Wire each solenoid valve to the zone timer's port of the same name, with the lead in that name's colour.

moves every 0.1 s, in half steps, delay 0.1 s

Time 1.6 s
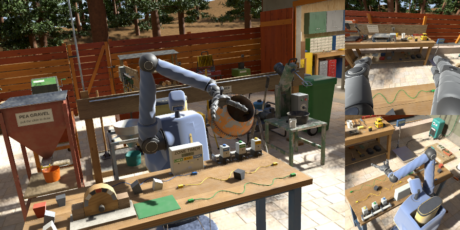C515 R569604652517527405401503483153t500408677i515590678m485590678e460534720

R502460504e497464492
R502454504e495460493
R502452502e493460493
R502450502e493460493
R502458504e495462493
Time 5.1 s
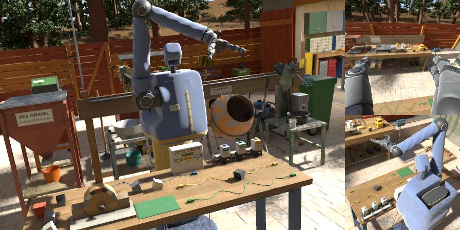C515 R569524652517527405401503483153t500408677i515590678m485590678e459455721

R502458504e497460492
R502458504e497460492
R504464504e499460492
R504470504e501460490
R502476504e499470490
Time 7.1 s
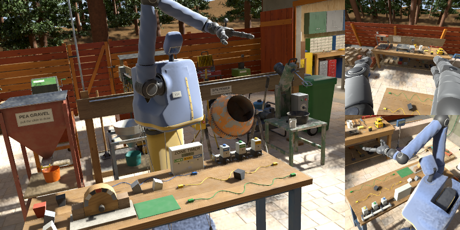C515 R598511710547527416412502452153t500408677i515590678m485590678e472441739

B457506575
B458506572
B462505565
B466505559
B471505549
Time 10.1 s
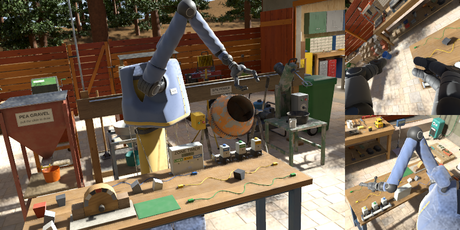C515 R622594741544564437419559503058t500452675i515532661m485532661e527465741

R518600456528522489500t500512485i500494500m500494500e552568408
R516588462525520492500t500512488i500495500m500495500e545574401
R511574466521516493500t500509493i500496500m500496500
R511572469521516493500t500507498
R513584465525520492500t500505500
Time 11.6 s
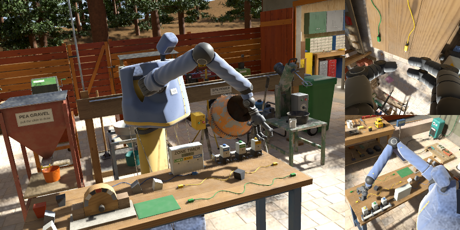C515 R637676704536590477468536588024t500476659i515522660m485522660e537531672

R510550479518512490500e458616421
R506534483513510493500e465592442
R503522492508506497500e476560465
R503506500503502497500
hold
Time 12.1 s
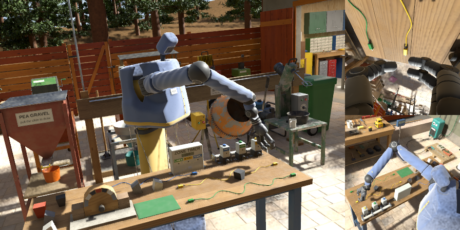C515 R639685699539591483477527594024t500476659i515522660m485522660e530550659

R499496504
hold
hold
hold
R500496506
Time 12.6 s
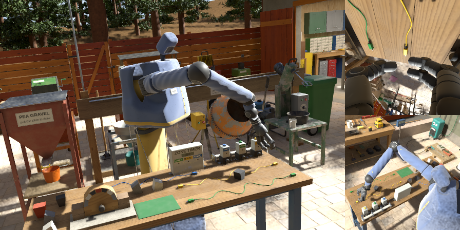C515 R639685699539590483477527593024t500476659i515522660m485522660e530550659

R500494506
R500494506
hold
hold
hold
R510512493506500508500
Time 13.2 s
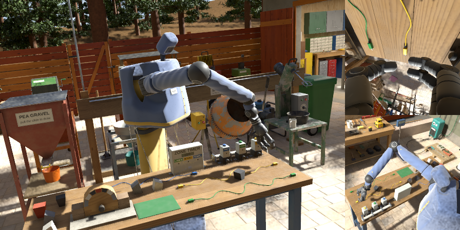C515 R639685700539590483477527593024t500476659i515522660m485522660e530550659

R521530484511502517500
R521544484516502527500
R517546489518500535500
R511544494518500533500
R506538500513500524500e548538534
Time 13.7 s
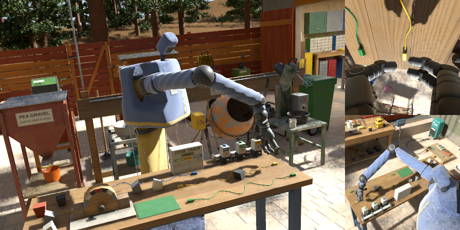C515 R643695696518598496473509596024t500476659i515522660m485522660e540559665

R499532501507500516500e535526527
R499522501503502508500
R500512503
R500502503500500500500
hold
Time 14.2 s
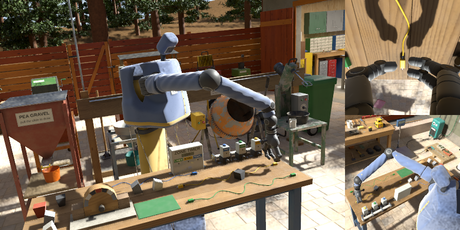C515 R643703696507600501474500596024t500476659i515522660m485522660e545562669

R499496501500500500500
R499500504
R501512504500494500500
R503524503500488500500
R501526501
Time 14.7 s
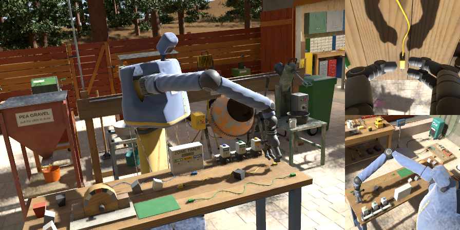C515 R644705696507600502470500596024t500476659i515522660m485522660e546564669

R500524503
R497520503
R497516503
R500512503
R500508503
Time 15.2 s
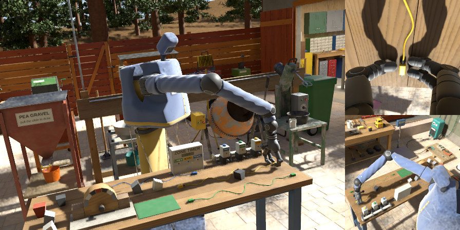C515 R644711696507600502468500595024t500476659i515522660m485522660e547568670

R500504503
hold
Ri500501501
hold
Rt500504501i500497502m500496500
R500500503t500505500i500496501m500495500
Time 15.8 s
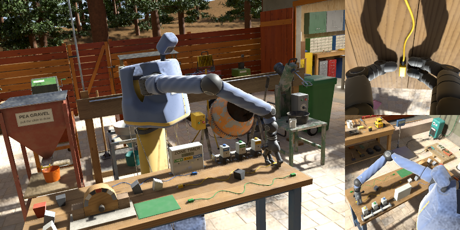C515 R644712696507600502469500595020t500478659i515521659m485521660e547569670

R500498503m500495500
Rt500503500i500496501m500495500
R499500504t500503500i500496501m500495500
Rt500498500i500496501m500499500
Ri500496501
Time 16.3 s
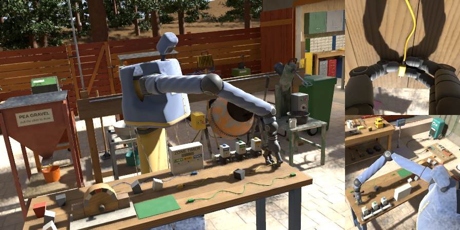C515 R644712696507600502469500595013t500480658i515515659m485516661e547569670

Ri500496501m500501499
R499500501i500496500
Ri500496501
Ri500496501
Ri500496501
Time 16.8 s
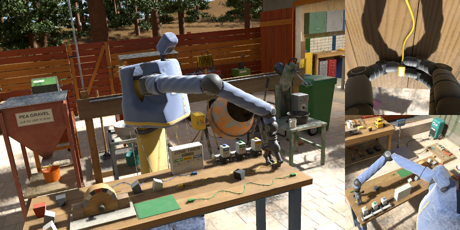C515 R644712696507600502469500595012t500479658i515510659m485517660e547569670

Ri500496500
Rt500506498i500498499m500497499
Rt500514494i500493496m500490496
Rt500520489i500487492m500485492
Rt500520488i500485491m500483491
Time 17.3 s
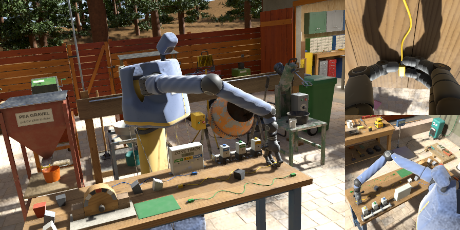C515 R644712696507600502469500595008t500482658i515509659m485515660e547569670

R497498503
R497494503i500484491
R497492503t500520488
R500484503500498500500
R500470503500494500500
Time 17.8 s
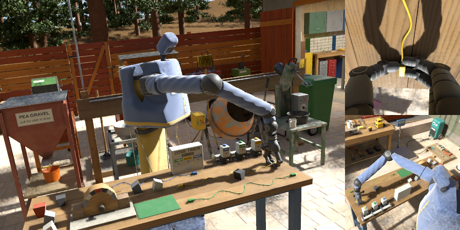C515 R644711696507600502468500595007t500483658i515509659m485515659e547568670

R499458504497488494500
R497452506494478489500e483462489
R493450507490470482500e469452480
R492448508486462475500e455468466
R490452513483456472500e436504448
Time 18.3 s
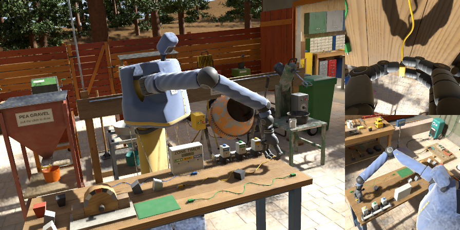C515 R643699697520598498448513584007t500483658i515509659m485515659e539557664

R490456516479456473500e436520448
R489464517479454479500
R489468523479450487500
R487474527479448496500
R487482530483448503500e492500494
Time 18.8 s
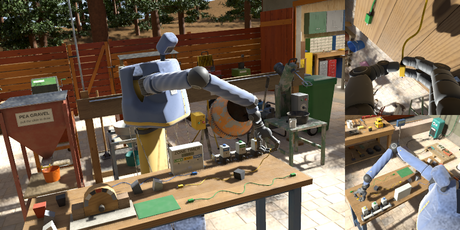C515 R641689702538592493420537548007t500483658i515509659m485515659e529554657

R486490531484448510500e503510500
R486498531489448517500e521496516
R487502535493450524500e542484534
R489506540497454531500e552482544
R490508538501458533500e558488550
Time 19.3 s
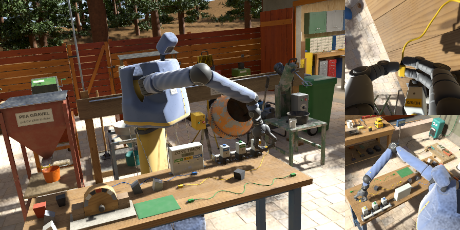C515 R637690711523597499403523501007t500483658i515509659m485515659e536551663

R490512535504462533500
R490514533506466528500
R491514531504472521500
R493512527503480514500
R493510527501488507500
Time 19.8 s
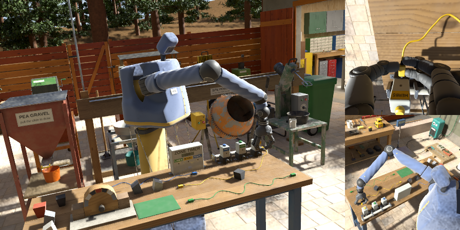C515 R634694719500600507404501472007t500483658i515509659m485515659e548551675

R493506518500494503500
R496502510
hold
hold
R500496503
R500496506
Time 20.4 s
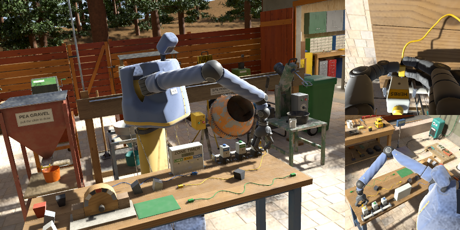C515 R633695721498600507405500469007t500483658i515509659m485515659e550551676

R499496513500504500500
R499498518500506500500
R499498521500506500500
R499496518
R499496516
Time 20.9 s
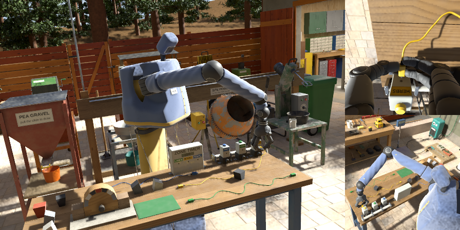C515 R633695725498600507404500473007t500483658i515509659m485515659e551552677

R497498514
R494498514
R494498514
R494498517
R494498523
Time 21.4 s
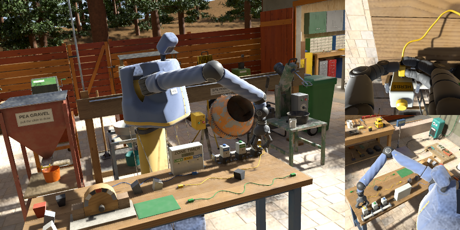C515 R632695728498600507404500473007t500483658i515509659m485515660e551552677

R491496528
R491496528500500500500
hold
R496496518
hold
hold
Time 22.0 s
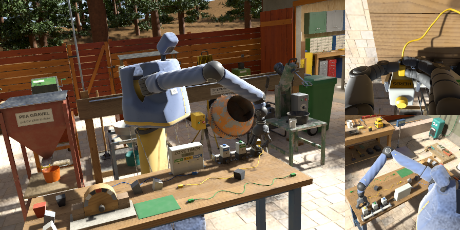C515 R632695729498600507403500474007t500483658i515509659m485515660e551552677

R499496513
R499496507
R500496503
R501496501
R501496501
hold
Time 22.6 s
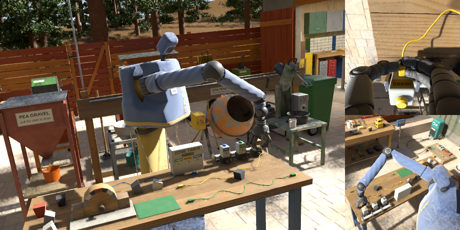C515 R632695729498600507404500473007t500483658i515509659m485515660e551552677

hold
R501496504
R500496506m500483491
Rt500514491i500490494m500488493
R500494503t500504497i500502499m500498498
R500492503t500496501i500511501m500505500
R501488499t500498501i500509501m500502500
R501478490499506499500t500493501i500512501m500506499
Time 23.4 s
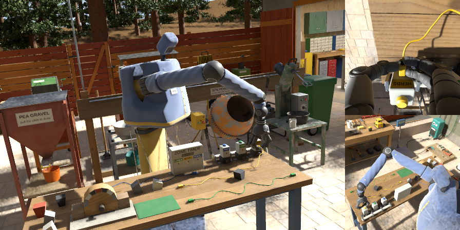C515 R632695729498600507404500473015t500480659i515517660m485519660e551552677

R506470480499510496500t500495500i500506500
R507470470496516487500m500504500e470488473
R507474465494522477500m500501500e456492459
R507478456494526466500e439498445
R511482449493528459500m500499500
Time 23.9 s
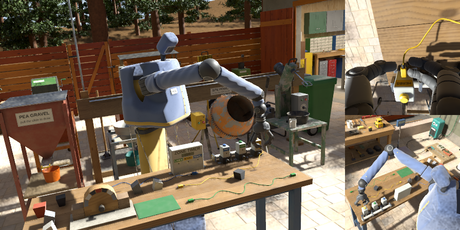C515 R634688721512599503402512487025t500475659i515523660m485523660e540548668

R513486445492530455500t500501500
R514488443494532455500
R517492435497532455500
R520496426500534458500
R526500412506540466500e443546457
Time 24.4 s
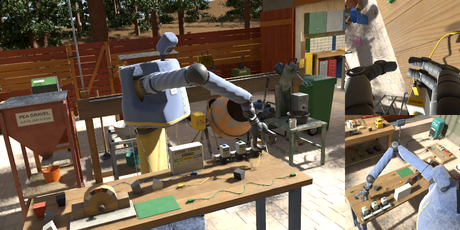C515 R640685703549586490415550514024t500476659i515523660m485522660e522555652

R531504401513544473500e456546467
R534510395517546480500
R534516395521546487500
R531520407525544500500
R528522418528540511500e523530509
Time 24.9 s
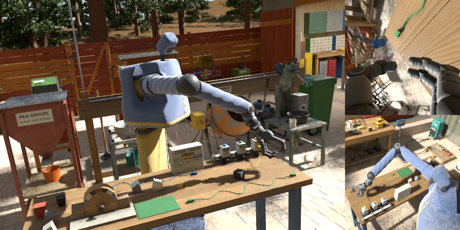C515 R649688675557579479439558554024t500476659i515523660m485522660e515567647

R527520434530536521500e541518521
R524522448530534527500
R520522458528534531500
R517524466528532534500
R513524473524528533500
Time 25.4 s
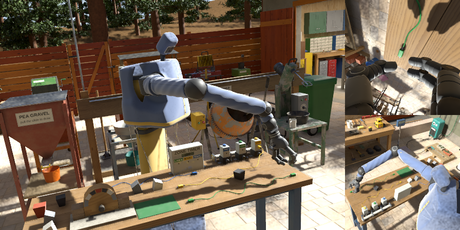C515 R655695659531594490454525585024t500476659i515523660m485522660e530573656

R510524482518526530500
R507524490514522525500
R507520496510518518500
R503520500504514510500
R500518500501508504500
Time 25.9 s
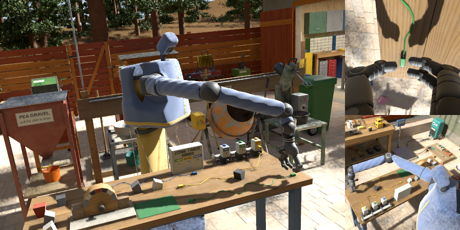C515 R657703655508600502470501595024t500476659i515523660m485522660e547581669

R499508501
hold
hold
hold
R499512504499496501500
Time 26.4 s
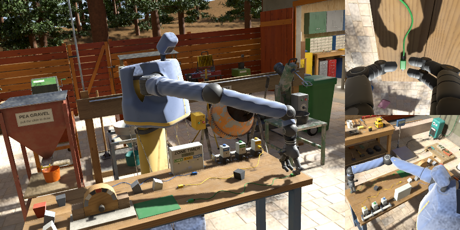C515 R657705655507600502472500596024t500476659i515523660m485522660e548582671

R496524504499492501500t500502500i500498500m500498500
R497526503500494500500t500503498i500498499
R499518501t500503500i500497500m500497500
R497512503t500504500i500496500m500496500
R497508503i500496501m500496501
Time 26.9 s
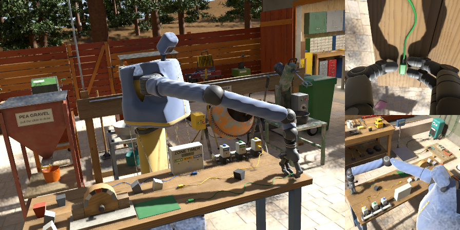C515 R657711655506600503468500595019t500479658i515520660m485520660e550586672

R497504503t500503500i500496500m500496500
R497502503t500499500i500496501m500495500
Rt500498500i500496501m500500499
Ri500496501m500501500
Ri500496501
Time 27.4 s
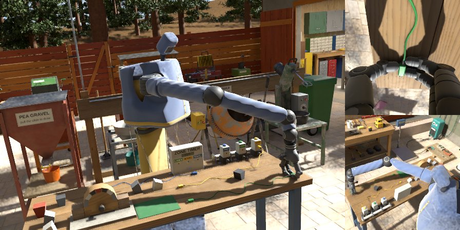C515 R657712655506600502468500595013t500480658i515514659m485516660e550587672

Ri500496501
Ri500496501
Rt500502500i500500501m500499500
Rt500510496i500495497m500492497
Rt500517491i500489494m500486493
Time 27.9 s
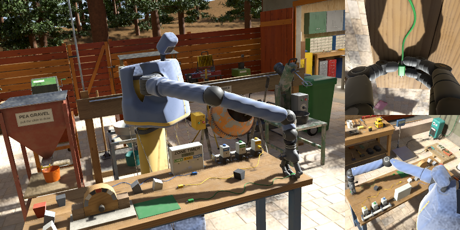C515 R657712655506600502468500595011t500480658i515511659m485517660e550587673

Rt500520488i500485492m500483491
R499496501i500485492
R499494501
R497488503499498499500t500519488i500485492
R496476504499496499500m500483491
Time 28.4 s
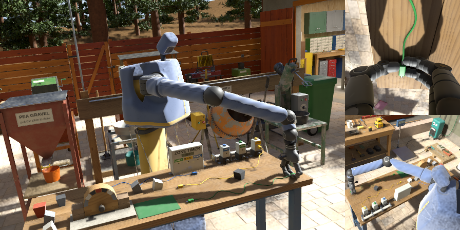C515 R657712655506600502468500595007t500483658i515510659m485515660e549586672

R496464504499492499500
R493458507494486492500e473468473
R487456513487478482500e443458449
R477460517483474475500e419462431
R476458521479472467500
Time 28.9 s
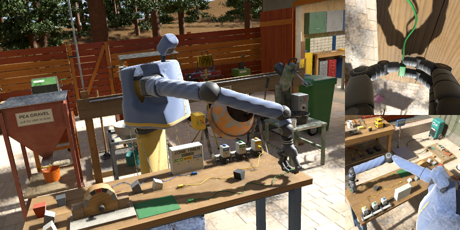C515 R655702656516599496456511589007t500483658i515510659m485515660e536575660

R467470530475472466500
R466468534472470466500
R460468542469468469500
R450472549468466473500e429484463
R439474561469462480500e439482470
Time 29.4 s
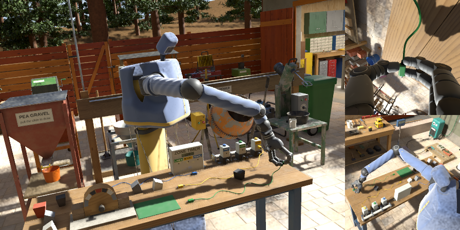C515 R647693664548586480442548566007t500483658i515510659m485515660e513567646

R428474569470460493500
R422480578472458503500e451500479
R421486585475456511500e465504484
R422494583480456523500e489486497
R432496579489458531500e517466511
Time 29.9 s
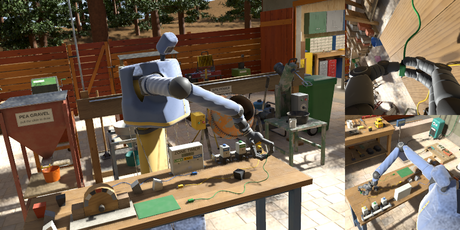C515 R626688684557580479424561523007t500483658i515510659m485515660e503563642

R443502571496462538500e535458521
R452506562501464544500
R460508554507468547500
R466508548511470548500
R472508545511472545500
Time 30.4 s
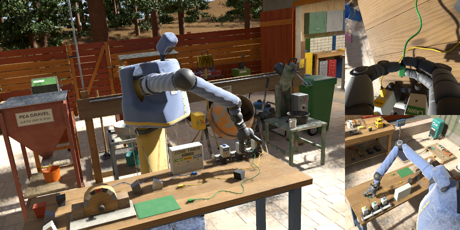C515 R610691703526596496404526490007t500483658i515510659m485515660e514554648

R480510540511476540500
R486510534510478533500e558496535
R487510530508480525500
R491508525506486517500
R491508523503492508500
